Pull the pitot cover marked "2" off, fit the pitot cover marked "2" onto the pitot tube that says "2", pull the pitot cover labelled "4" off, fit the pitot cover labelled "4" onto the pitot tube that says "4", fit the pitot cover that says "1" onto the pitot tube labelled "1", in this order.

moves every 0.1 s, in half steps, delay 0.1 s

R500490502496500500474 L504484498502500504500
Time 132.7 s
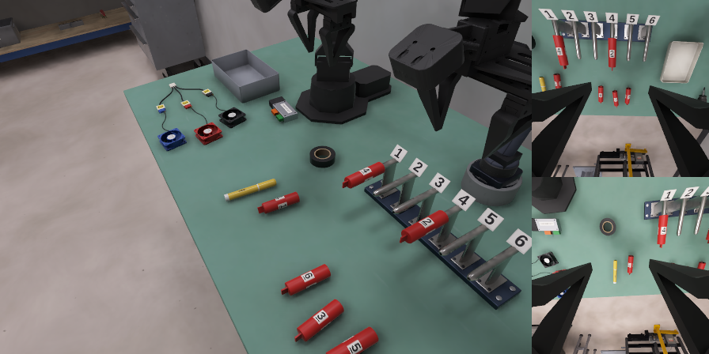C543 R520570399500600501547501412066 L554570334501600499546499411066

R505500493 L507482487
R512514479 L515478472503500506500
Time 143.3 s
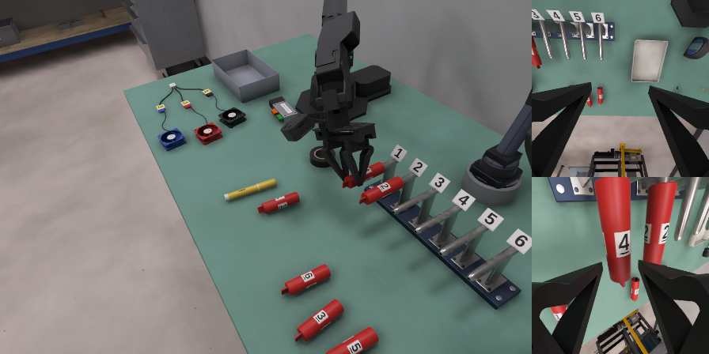C543 R533620370512585448543449426041 L569570305501600499546499411066

hold
R502496496
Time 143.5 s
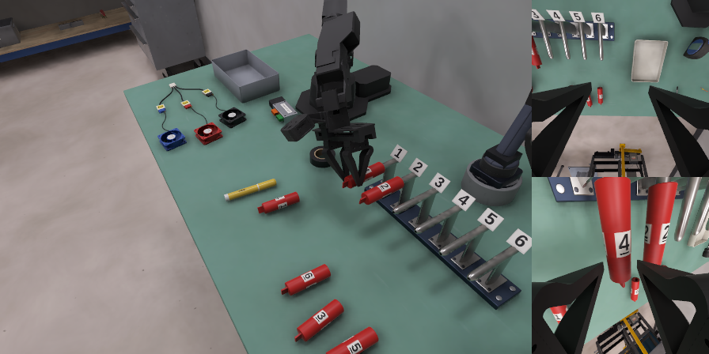C543 R533620370512585448544449426034 L569570305501600499546499411066

hold
hold
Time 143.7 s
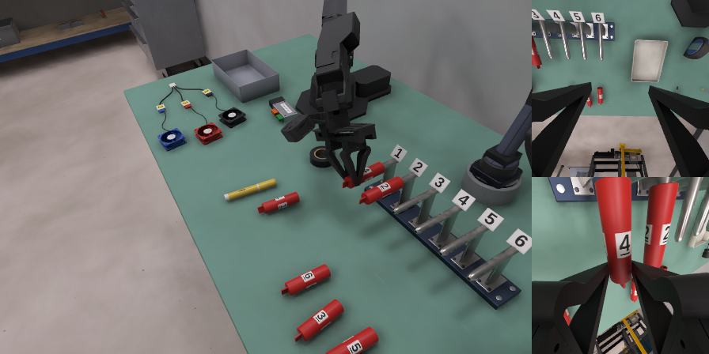C543 R533620370513585448544449426023 L569570305501600499546499411066

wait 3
R479488490494506501500
R456482484492510503500
R433480477490512505500
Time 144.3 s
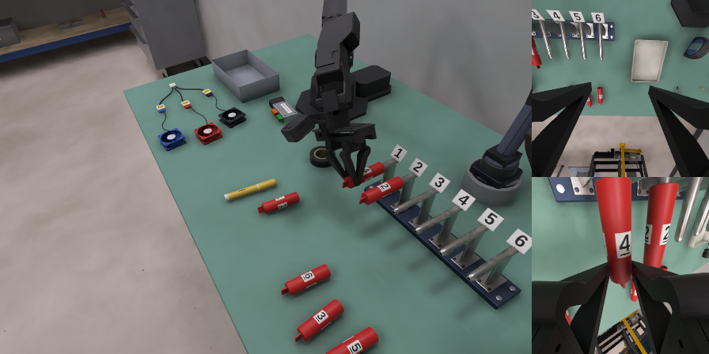C543 R533620370513585448544449426023 L569570305501600499546499411066

R415478470
R406480463
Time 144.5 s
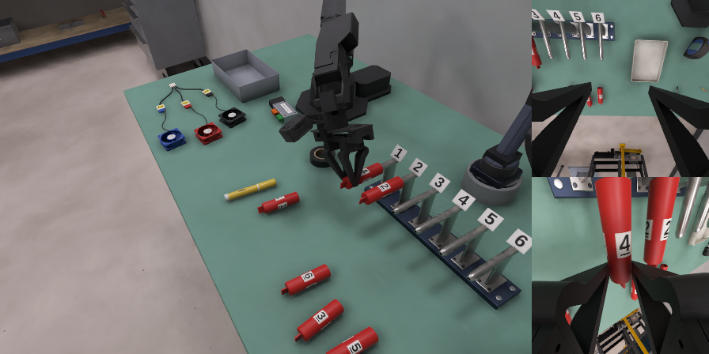C543 R531620369512584448543448426023 L569570305501600499546499411066

R403484459494508503500
R407486455496506500500
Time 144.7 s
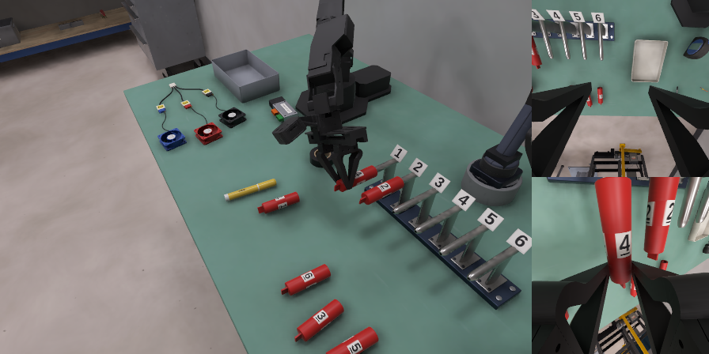C543 R527620367511584447544448427023 L569570305501600499546499411066

R425488453498500500500
R444486439500496500500
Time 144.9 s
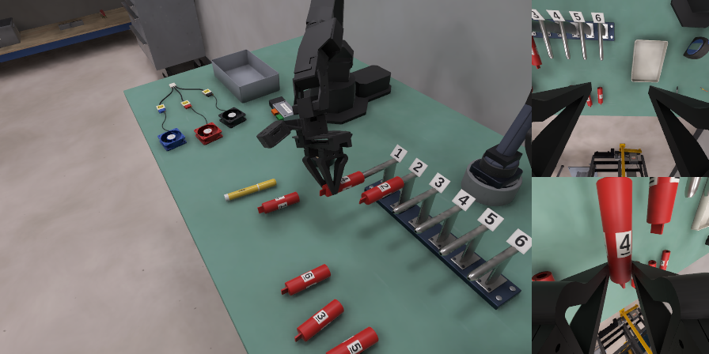C543 R519620364510584447542448426023 L569570305501600499546499411066

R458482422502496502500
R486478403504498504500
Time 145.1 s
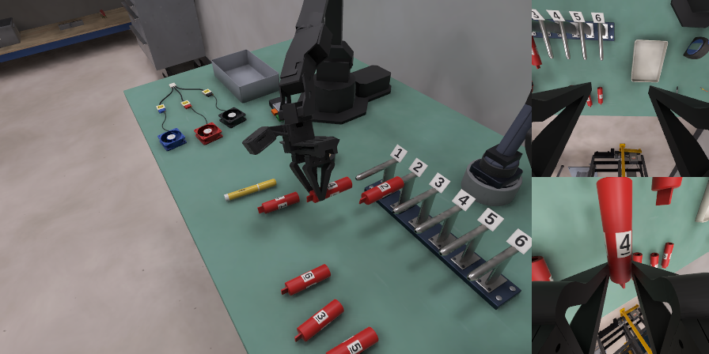C543 R514620361510584448543449426023 L569570305501600499546499411066

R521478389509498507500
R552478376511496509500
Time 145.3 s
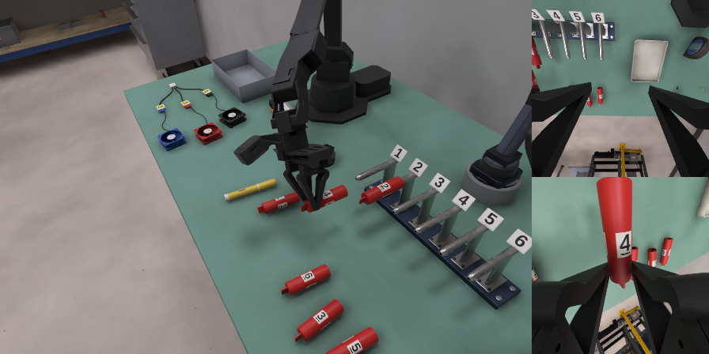C543 R512620356511585449543450425023 L569570305501600499546499411066

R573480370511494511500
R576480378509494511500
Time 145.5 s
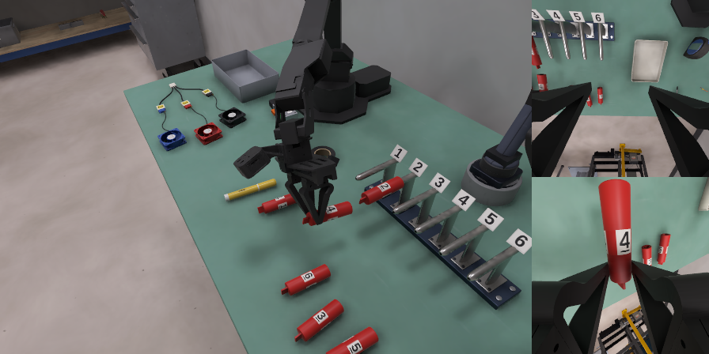C543 R514620345509588453543454422024 L569570305501600499546499411066

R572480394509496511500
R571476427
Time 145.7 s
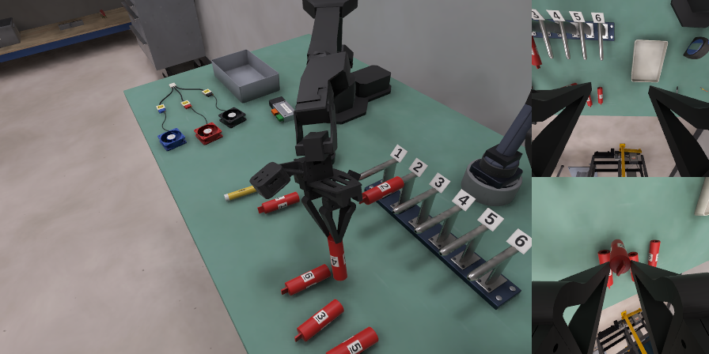C543 R521620335507590457545458421023 L569570305501600499546499411066

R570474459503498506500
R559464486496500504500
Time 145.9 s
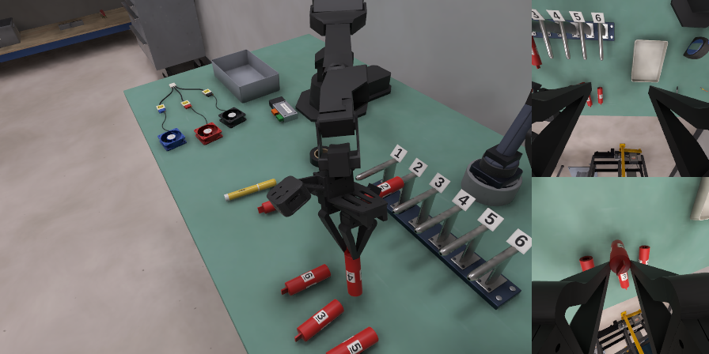C543 R526620329506591460546462420023 L569570305501600499546499411066

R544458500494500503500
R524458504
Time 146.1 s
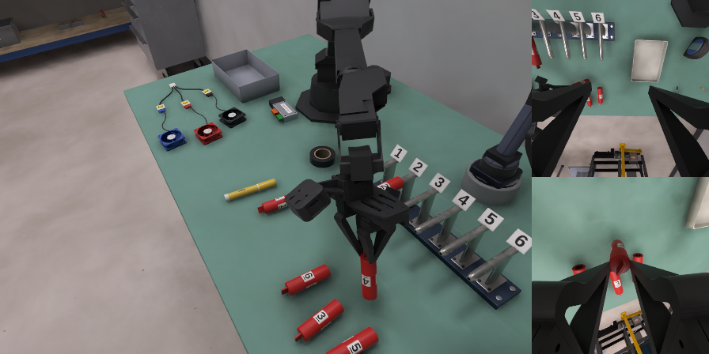C543 R532619327505592461547464419023 L569570305501600499546499411066

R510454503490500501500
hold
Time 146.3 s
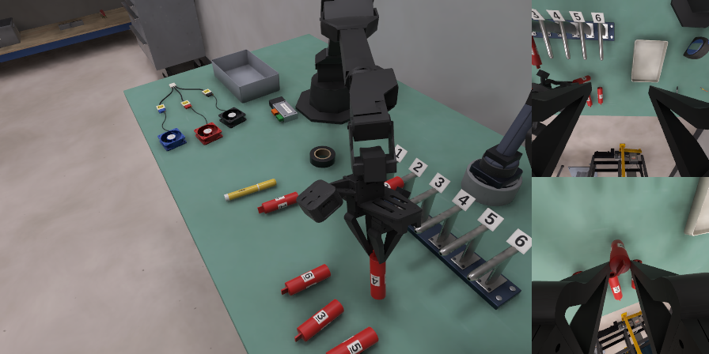C543 R535621328505593462547465419023 L569570305501600499546499411066

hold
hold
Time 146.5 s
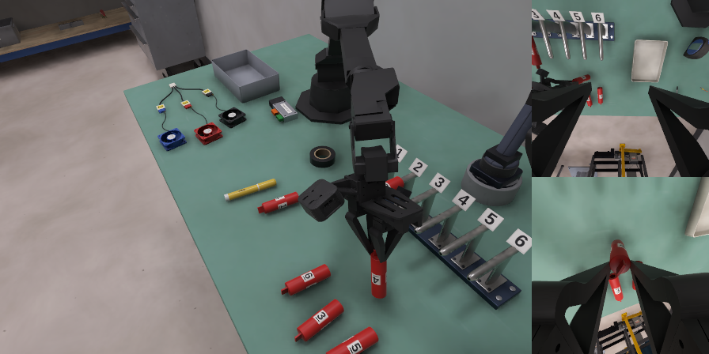C543 R535620328504592462547465419023 L569570305501600499546499411066

hold
R491444509496498496500
R482440524503498492500
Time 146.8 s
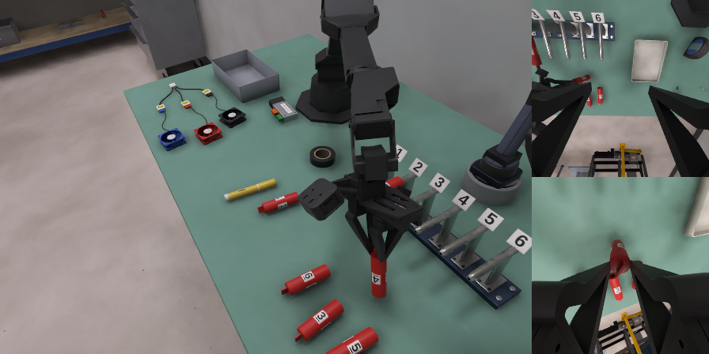C543 R535620328504592462547464419023 L569570305501600499546499411066

R469438547513496487500
R456440563520496482500
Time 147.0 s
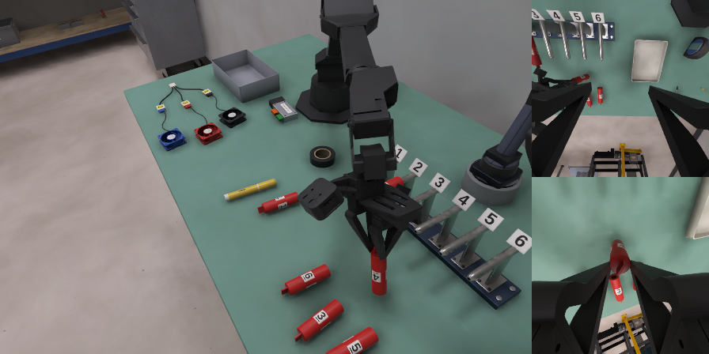C543 R535620330506593465548466419023 L569570305501600499546499411066

R453450573528494479500
R457464577532494479500
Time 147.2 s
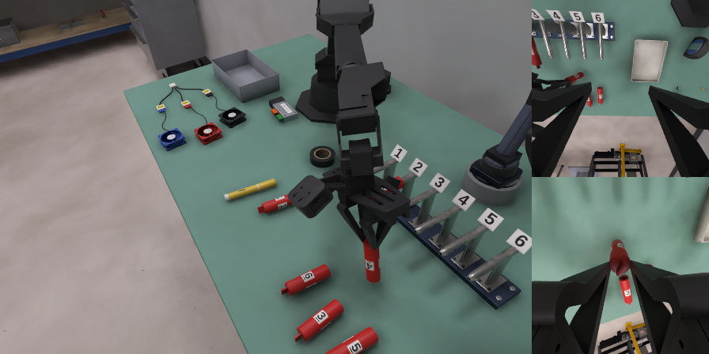C543 R532620335511596473547471417023 L569570305501600499546499411066

R462476578534494478500
R468492580536492476500
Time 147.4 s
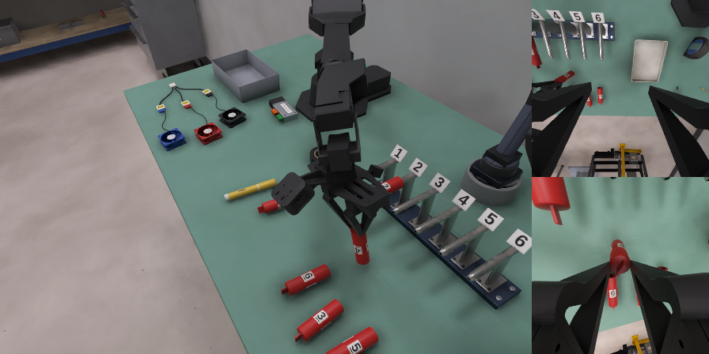C543 R528619342517597484547477415023 L569570305501600499546499411066

R468504584538492476500
R469516588540492476500
